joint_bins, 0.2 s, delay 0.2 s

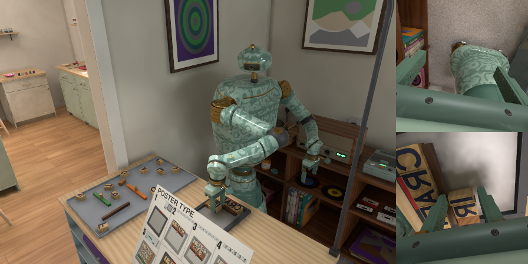R joints 90 -12 108 125 78 94 32, 272 -469 895, -1 1 -100, 7 -100 -1, 48. L joints 25 43 -54 116 75 -110 92, 331 207 762, 0 0 -100, 0 -100 0, 110. Torso joints 339. Base. Camera 981 -1140 1711, -70 57 -42, 65 76 -4

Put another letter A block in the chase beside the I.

128 128 128 128 128 128 128 102 128 128 128 128 128 128 128 255 128 128 128 128
